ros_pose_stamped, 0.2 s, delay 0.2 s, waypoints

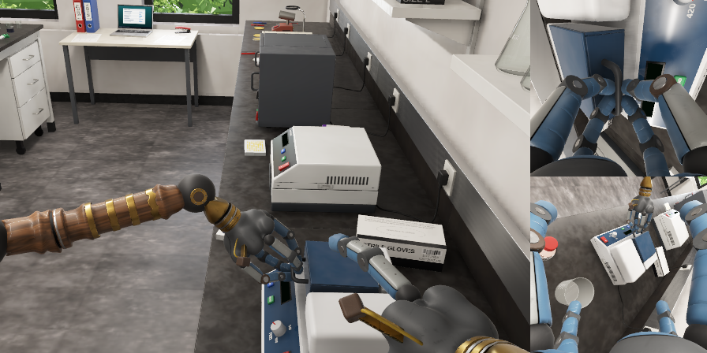R 522 -273 1359, 33 77 -54, 94 -34 8, 195, tips 0 -110 179, 109 0 179, 0 109 179, -109 0 179. L 844 118 1071, 53 -52 -67, -84 -17 -52, 15, tips 0 17 178, 18 -1 178, 1 -17 178, -17 0 178. Camera 112 -500 1795, 64 62 -46, 71 -71 3
right_pose: {position: {x: 0.5225, y: -0.2725, z: 1.3592}, orientation: {x: -0.709, y: -0.518, z: -0.411, w: 0.244}}
right_gripper: {position: 0.1954}
right_thumb: {thumb_x: 0.0000, thumb_y: -0.1096, thumb_z: 0.1789}
right_index: {index_x: 0.1094, index_y: 0.0000, index_z: 0.1790}
right_middle: {middle_x: 0.0000, middle_y: 0.1094, middle_z: 0.1790}
right_ring: {ring_x: -0.1094, ring_y: 0.0000, ring_z: 0.1790}
left_pose: {position: {x: 0.8443, y: 0.1182, z: 1.0707}, orientation: {x: -0.648, y: 0.645, z: -0.404, w: 0.002}}
left_gripper: {position: 0.0147}
left_thumb: {thumb_x: 0.0000, thumb_y: 0.0170, thumb_z: 0.1781}
left_index: {index_x: 0.0176, index_y: -0.0013, index_z: 0.1780}
left_middle: {middle_x: 0.0012, middle_y: -0.0173, middle_z: 0.1782}
left_ring: {ring_x: -0.0166, ring_y: 0.0004, ring_z: 0.1783}

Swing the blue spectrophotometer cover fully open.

right_pose: {position: {x: 0.5224, y: -0.2714, z: 1.3595}, orientation: {x: -0.709, y: -0.519, z: -0.412, w: 0.243}}
left_pose: {position: {x: 0.8432, y: 0.1199, z: 1.0649}, orientation: {x: -0.649, y: 0.646, z: -0.402, w: 0.002}}
left_gripper: {position: 0.0000}
left_thumb: {thumb_x: 0.0000, thumb_y: 0.0136, thumb_z: 0.1761}
left_index: {index_x: 0.0126, index_y: 0.0036, index_z: 0.1759}
left_middle: {middle_x: -0.0038, middle_y: -0.0113, middle_z: 0.1752}
left_ring: {ring_x: -0.0111, ring_y: -0.0026, ring_z: 0.1754}
